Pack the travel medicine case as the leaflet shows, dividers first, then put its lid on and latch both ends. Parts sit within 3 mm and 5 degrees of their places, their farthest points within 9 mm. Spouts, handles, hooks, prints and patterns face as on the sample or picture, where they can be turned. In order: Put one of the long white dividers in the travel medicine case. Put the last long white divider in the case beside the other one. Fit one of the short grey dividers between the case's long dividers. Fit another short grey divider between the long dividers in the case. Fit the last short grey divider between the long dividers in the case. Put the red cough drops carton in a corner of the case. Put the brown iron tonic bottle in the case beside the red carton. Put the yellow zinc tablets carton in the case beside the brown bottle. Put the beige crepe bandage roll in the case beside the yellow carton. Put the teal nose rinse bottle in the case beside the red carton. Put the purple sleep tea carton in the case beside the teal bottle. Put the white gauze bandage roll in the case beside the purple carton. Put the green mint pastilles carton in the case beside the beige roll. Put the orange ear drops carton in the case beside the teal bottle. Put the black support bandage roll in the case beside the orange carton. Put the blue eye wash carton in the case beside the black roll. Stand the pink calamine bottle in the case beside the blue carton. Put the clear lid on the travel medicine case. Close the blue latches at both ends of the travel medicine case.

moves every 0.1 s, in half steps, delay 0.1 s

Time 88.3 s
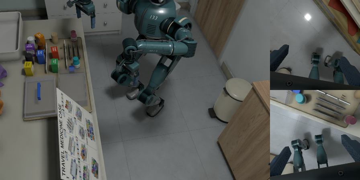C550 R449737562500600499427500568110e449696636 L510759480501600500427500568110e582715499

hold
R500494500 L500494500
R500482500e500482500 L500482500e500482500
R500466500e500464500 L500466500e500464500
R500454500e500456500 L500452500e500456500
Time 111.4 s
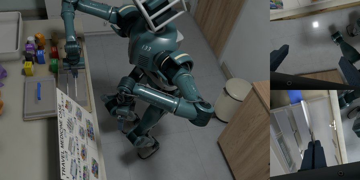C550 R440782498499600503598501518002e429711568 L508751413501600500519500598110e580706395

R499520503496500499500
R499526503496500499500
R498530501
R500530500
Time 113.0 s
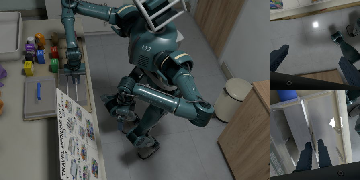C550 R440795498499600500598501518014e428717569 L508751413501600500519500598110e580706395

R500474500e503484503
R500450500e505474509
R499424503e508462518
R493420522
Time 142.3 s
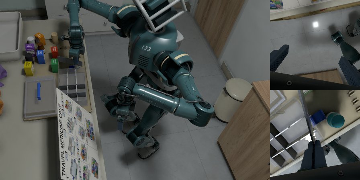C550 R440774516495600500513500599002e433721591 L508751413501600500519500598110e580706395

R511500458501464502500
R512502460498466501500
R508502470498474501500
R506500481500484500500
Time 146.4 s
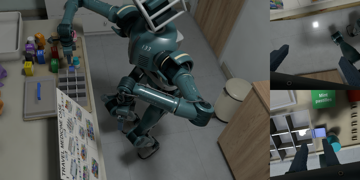C550 R427775523500600500476501597036e435722598 L508751413501600500519500598110e580706395

R425504577501494502500
R428504578501494502500
R429504575501492502500
R437504564501492502500
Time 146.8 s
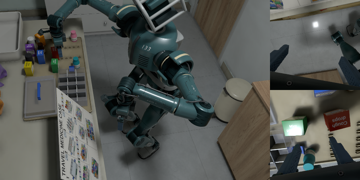C550 R411776540500600499471501596062e442725609 L508751413501600500519500598110e580706395

R456504545
R475502526500498500500
R491500510
hold
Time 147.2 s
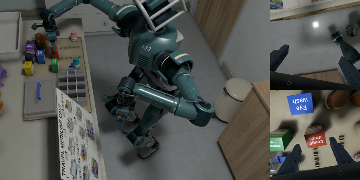C550 R401777551500600499468501595062e444726612 L508751413501600500519500598110e580706395

hold
hold
R500512500
R502524499
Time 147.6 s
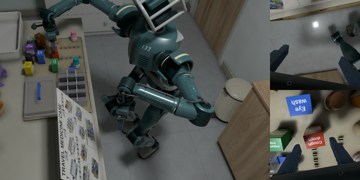C550 R400777551500600499467500595062e444726612 L508751413501600500519500598110e580706395

R502534499
R500538500
R500534500
R500526500
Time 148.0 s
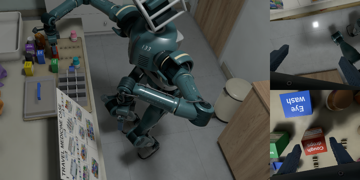C550 R401784551500600500468500595062e444727612 L508751413501600500519500598110e580706395

R500516500
hold
hold
R500498500500500500482
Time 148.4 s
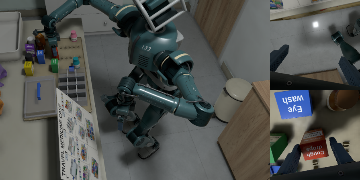C550 R400787551500600499468500595062e444728612 L508751413501600500519500598110e580706395

hold
hold
hold
R500498500
R500486500500500500497
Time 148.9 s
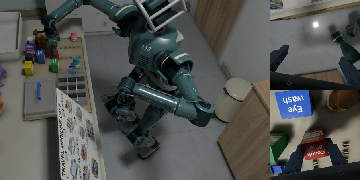C550 R400787551500600499468500595047e444728612 L508751413501600500519500598110e580706395

R500468500
R500442500
R500422500e499480498 Le498500501
R504410494
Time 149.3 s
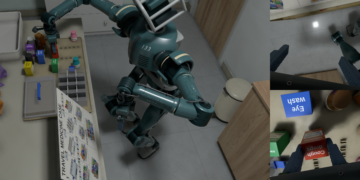C550 R401780551500600499467500595047e444727612 L508751413501600500519500598110e580706395

R514412487500502500500
R538442468500504500500
R558474448500506500500
R569498438502506499500
